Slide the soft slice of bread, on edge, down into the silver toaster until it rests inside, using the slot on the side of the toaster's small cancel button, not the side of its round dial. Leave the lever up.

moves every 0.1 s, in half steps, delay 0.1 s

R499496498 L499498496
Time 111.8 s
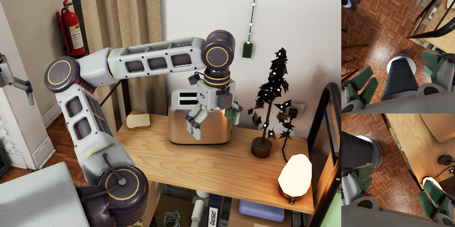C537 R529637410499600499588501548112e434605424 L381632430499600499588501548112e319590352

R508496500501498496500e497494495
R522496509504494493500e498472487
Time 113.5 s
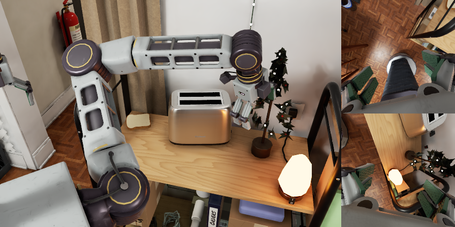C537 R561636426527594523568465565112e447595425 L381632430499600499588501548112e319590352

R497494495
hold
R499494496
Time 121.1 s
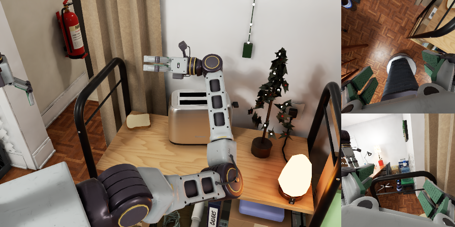C537 R479633498402508520522541589112e537675398 L381632430499600499588501548112e319590352

R489516501510494474500
R494508500507496485500
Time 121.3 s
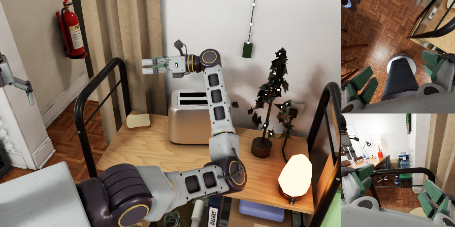C537 R478635499403518518523534591112e538671399 L381632430499600499588501548112e319590352

hold
R499496496501500498500
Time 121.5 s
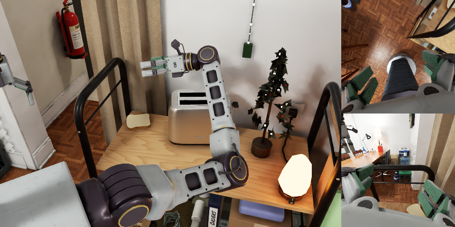C537 R477637499404521517523531592112e539670400 L381632430499600499588501548112e319590352

hold
R499496496501500498500
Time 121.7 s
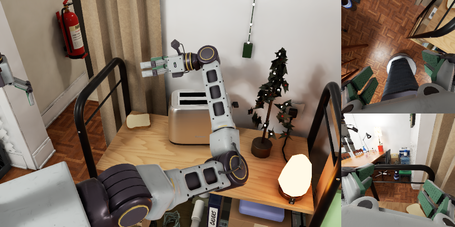C537 R477637499404522517524531592112e539670399 L381632430499600499588501548112e319590352

R494504498503498490500
R489512501508496480500
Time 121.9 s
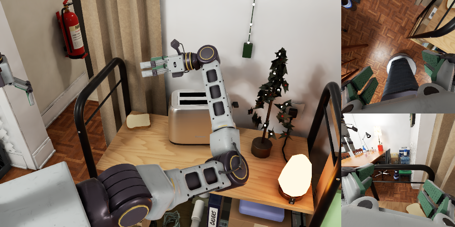C537 R477637499404523517524531592112e539669400 L381632430499600499588501548112e319590352

R486520504511492470500
R486526506512490466500
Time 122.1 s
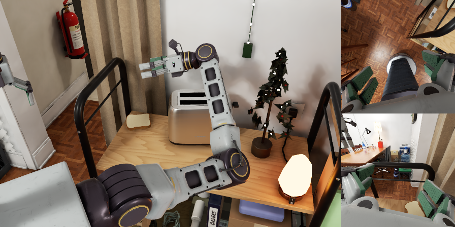C537 R476639500406531516525525594112e540665401 L381632430499600499588501548112e319590352

R486530506513490464500e512440516
R488532507513490464500
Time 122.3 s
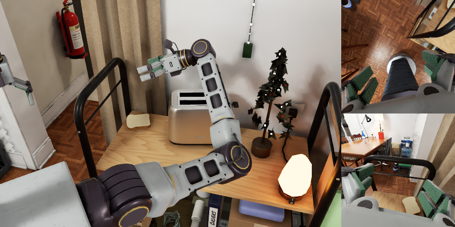C537 R474642501410542514523518596112e541659403 L381632430499600499588501548112e319590352

R488530507512490466500
R488530507512490468500
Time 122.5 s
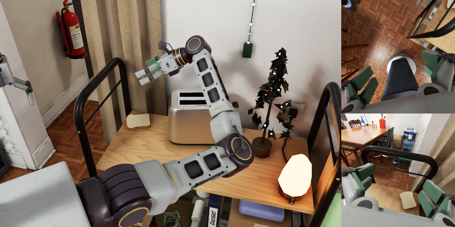C537 R473646502416553512521511597112e542653404 L381632430499600499588501548112e319590352

R490532505509490469500
R489532507507490471500e470510530
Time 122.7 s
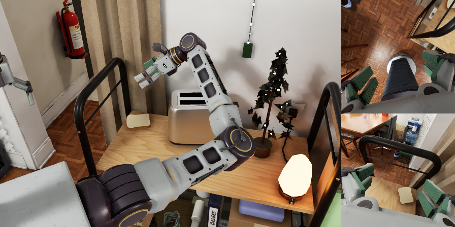C537 R472650503422561511518505598112e541650406 L381632430499600499588501548112e319590352

R487534509507492469500e464518535
R482540511508490467500
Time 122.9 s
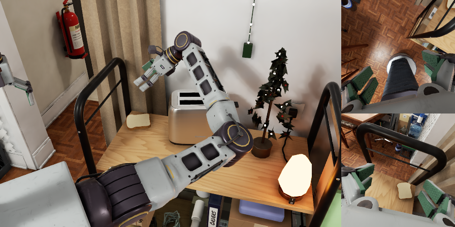C537 R471654505428569510515501599112e538652410 L381632430499600499588501548112e319590352

R482546511507488464500
R481550513507488462500e457508537
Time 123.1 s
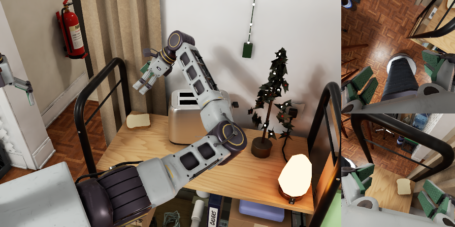C537 R469658506437577509511497599112e534653413 L381632430499600499588501548112e319590352

R483552516505488462500e455506537
R482554518503488461500
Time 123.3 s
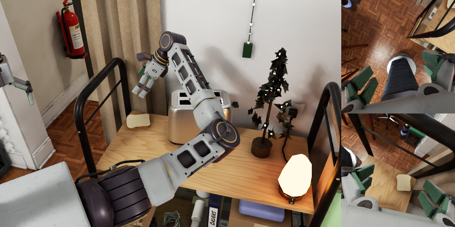C537 R468664508448585509506493600112e530653417 L381632430499600499588501548112e319590352

R482558519503488461500
R479560521503490461500
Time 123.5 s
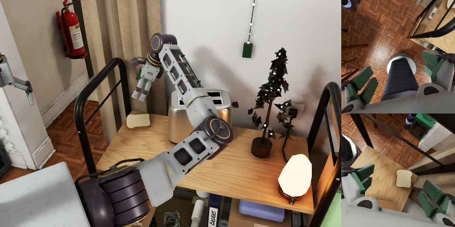C537 R465672511463593507499492600112e525654421 L381632430499600499588501548112e319590352

R478564523503490463500
R477568527502492461500
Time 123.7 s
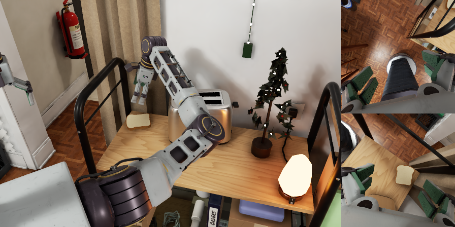C537 R464677513472596506495492600112e519655424 L381632430499600499588501548112e319590352

R477568528501494463500
R476558524501496469500
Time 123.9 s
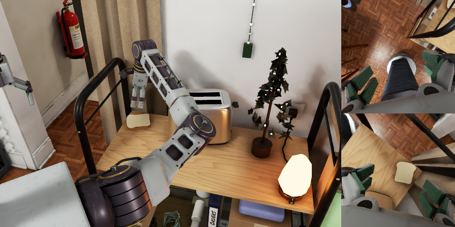C537 R462685517486599505491493599112e512656428 L381632430499600499588501548112e319590352

R482544518501498477500
R491522508502500488500
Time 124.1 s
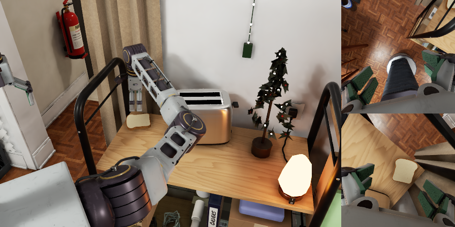C537 R459691519496600505489495599112e507657430 L381632430499600499588501548112e319590352

hold
hold
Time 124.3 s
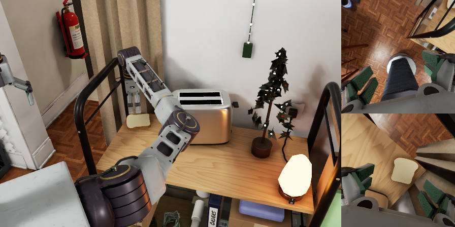C537 R459693521499600505489495599112e506657430 L381632430499600499588501548112e319590352

hold
R499514496500498500487
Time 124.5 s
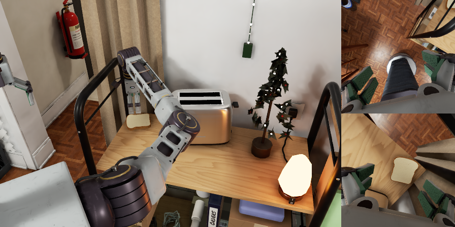C537 R459693520499600505489494599112e506657430 L381632430499600499588501548112e319590352

R502532494500498500462
R504554493
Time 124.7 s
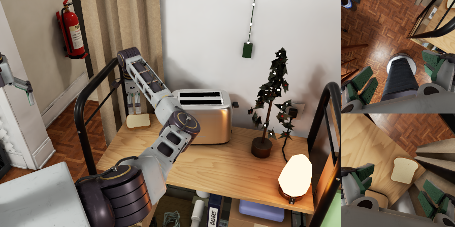C537 R459695520500600505488495599108e506658430 L381632430499600499588501548112e319590352

R507566492500500500460
R507570490500498500472
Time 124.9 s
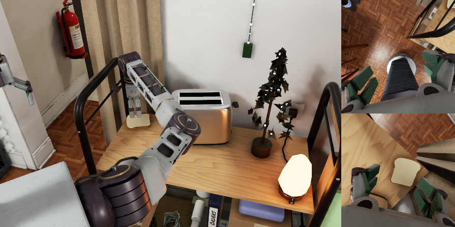C537 R459702520499600505488495599073e507661428 L381632430499600499588501548112e319590352

R505566491
R502554494
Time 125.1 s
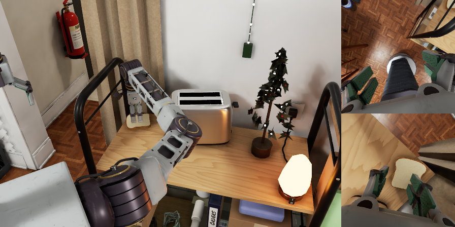C537 R460710519499600505487495599056e508663427 L381632430499600499588501548112e319590352

R501544496
R499530498
